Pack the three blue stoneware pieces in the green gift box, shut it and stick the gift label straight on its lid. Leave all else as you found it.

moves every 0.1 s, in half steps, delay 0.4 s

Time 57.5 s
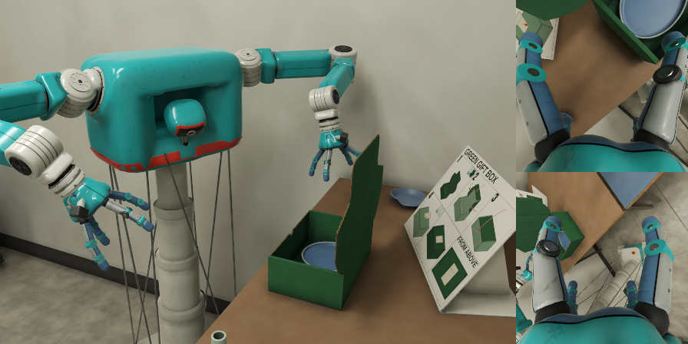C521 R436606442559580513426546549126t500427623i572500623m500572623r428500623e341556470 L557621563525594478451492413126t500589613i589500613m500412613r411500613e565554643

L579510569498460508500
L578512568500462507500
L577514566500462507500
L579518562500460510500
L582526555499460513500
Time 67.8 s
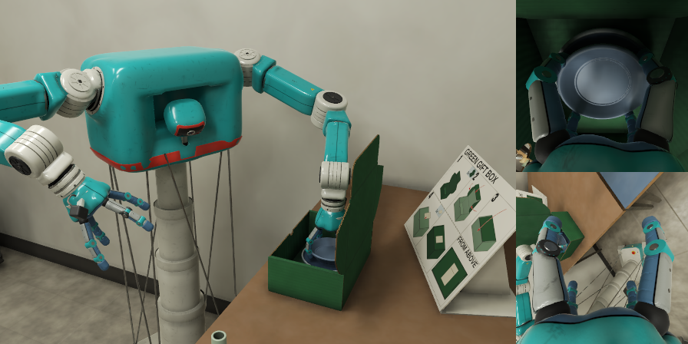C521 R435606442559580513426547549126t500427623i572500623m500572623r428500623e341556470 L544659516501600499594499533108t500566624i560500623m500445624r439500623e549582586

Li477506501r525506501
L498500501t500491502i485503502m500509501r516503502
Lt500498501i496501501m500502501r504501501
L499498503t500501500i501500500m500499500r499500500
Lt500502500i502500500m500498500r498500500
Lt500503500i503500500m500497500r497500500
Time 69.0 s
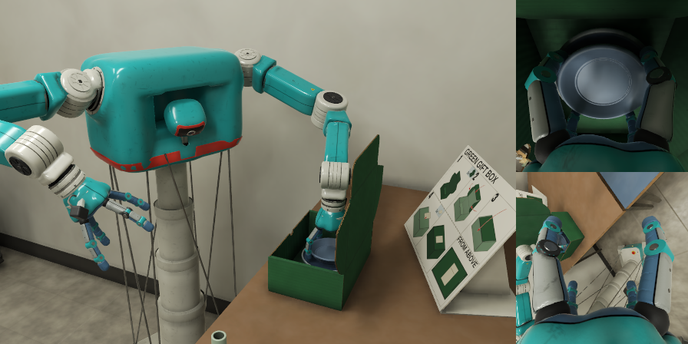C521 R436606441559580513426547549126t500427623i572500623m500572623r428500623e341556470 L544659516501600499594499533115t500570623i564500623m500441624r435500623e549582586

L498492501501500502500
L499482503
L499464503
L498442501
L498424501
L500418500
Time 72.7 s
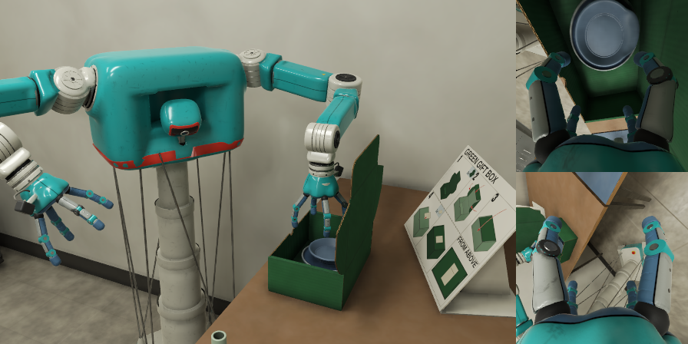C521 R415606444560580504434547559126t500427623i572500623m500572623r428500623e326556486 L536632509504600494599497511107t500560623i560500623m500440624r440500623e560567580

L544498599499528481500t500499500i499500500m500500499r501500500
L542498597501528480500t500492500i493500500m500508500r507500500
L540498597501528480500t500499499i506500500m500495500r494500500e502464591
L541498598502528482500
L541498595505528487500
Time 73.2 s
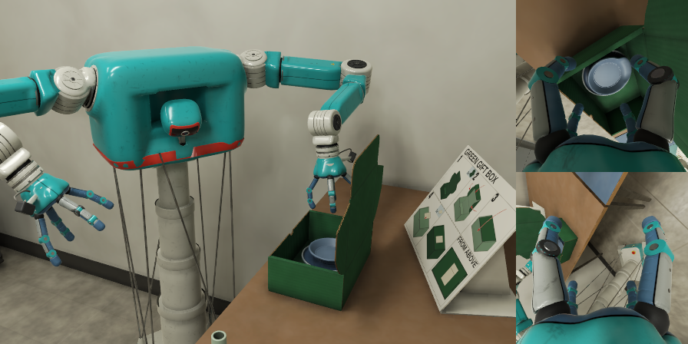C521 R415606444560580504434547559126t500427623i572500623m500572623r428500623e326556486 L547631531514597481598484487098t500557624i553500623m500446624r447500623e571561609

L544502596510526490500
L547504596515526494500
L546504595518528498500
L545504593520528501500
L545504593520526501500
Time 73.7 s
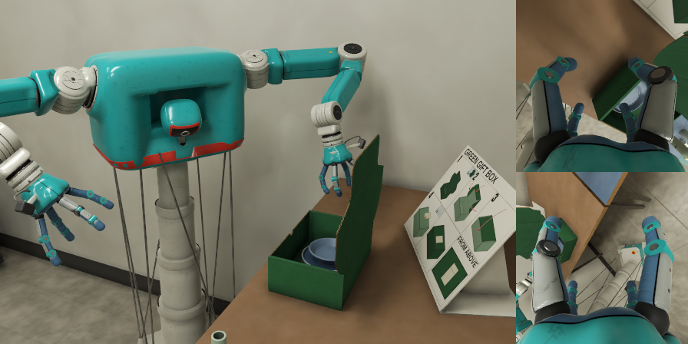C521 R415606444560580504434547559126t500427623i572500623m500572623r428500623e326556486 L560631560526594476585466460094t500554623i553500624m500447624r448500623e571551635

L545506593520526501500
L543508594520528501500
L543510594518530505500
L540514594515530511500
L539518592511530516500
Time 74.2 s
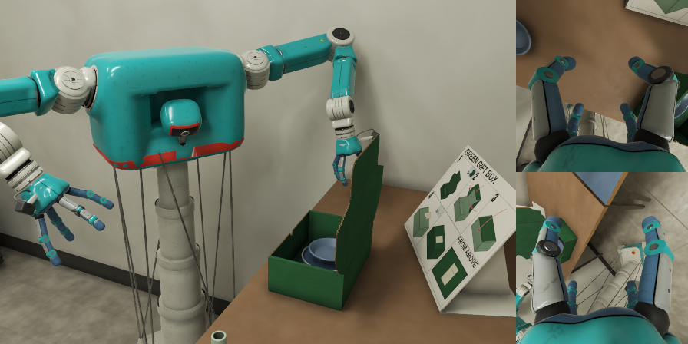C521 R415606444560580504434547559126t500427623i572500623m500572623r428500623e326556486 L573633586524596486571473435095t500554623i554500623m500446624r447500623e563541654

L537522593508532522500
L532520582506528520500
L528516568505524518500
L518512548505518514500
L510506529503512508500
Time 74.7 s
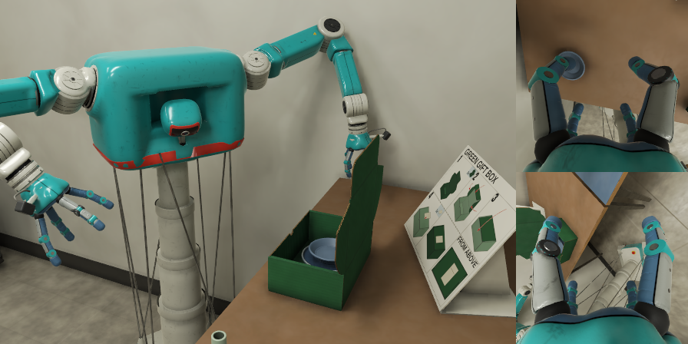C521 R415606444560580504434547559126t500427623i572500623m500572623r428500623e326556486 L584638612515599496551489415095t500554623i554500623m500446624r447500623e556534663

L505502514
hold
hold
hold
L497512499
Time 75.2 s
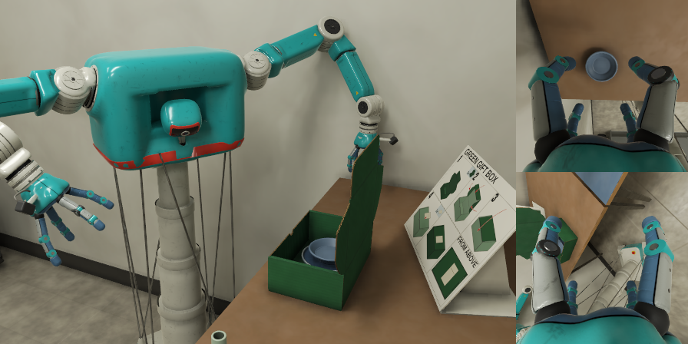C521 R415606444560580504434547559126t500427623i572500623m500572623r428500623e326556486 L590643628500600499535499406095t500554623i554500623m500446624r447500623e556535664

L496528501
L494550502
L496566501502502499500
L496566501
L497554502
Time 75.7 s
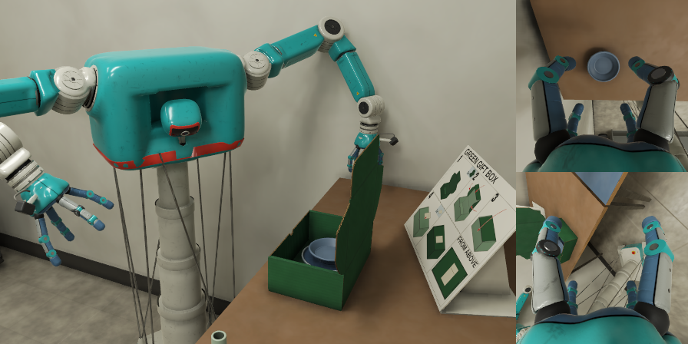C521 R415606444560580504434547559126t500427623i572500623m500572623r428500623e326556486 L590643629500600500534500406095t500554623i554500623m500446624r447500623e556535664

L498540501e517526476
L500532500e514522481
L502520499500500500500e508514487
L499512503e504512495
L500504500e502506499
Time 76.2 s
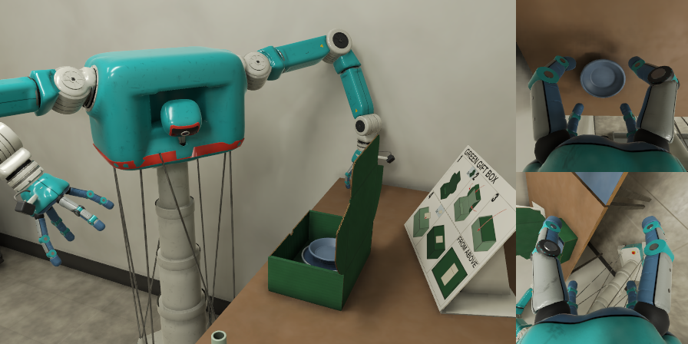C521 R415606444560580504434547559126t500427623i572500623m500572623r428500623e326556486 L589658628500600500533500406095t500554623i554500623m500446624r447500623e562545658

hold
hold
hold
Lt500493500i497500500m500503500r504500500
Lt500485500i489500500m500511500r512500500
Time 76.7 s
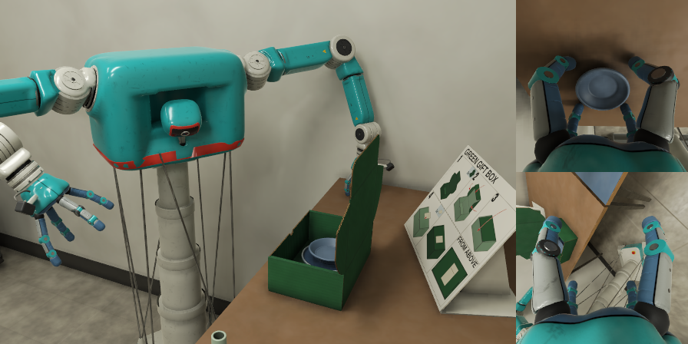C521 R415606444560580504434547559126t500427623i572500623m500572623r428500623e326556486 L589665628500600500533500406095t500554623i554500623m500446624r447500623e564548656

Lt500487500
Li489500500m500511500r512500500
Lt500497500i494500500m500506500r505500500
Lt500496500i495500500m500505500r505500500
Lt500499500i499500500m500501500r501500500
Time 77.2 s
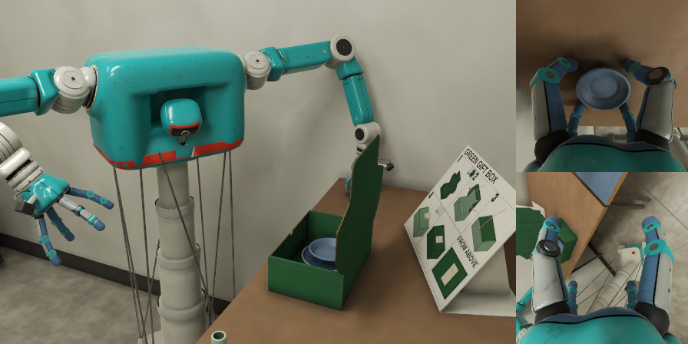C521 R415606444560580504434547559126t500427623i572500623m500572623r428500623e326555486 L589665628500600500533500406080t500545623i548500624m500452624r453500623e564548655

Lt500496500i493500499m500507499r508500499
Lt500491498i486500497m500514497r514500497
Lt500487497i481500495m500519495r519500495
Lt500501500i501500500m500499500r498500500
Lr494500501
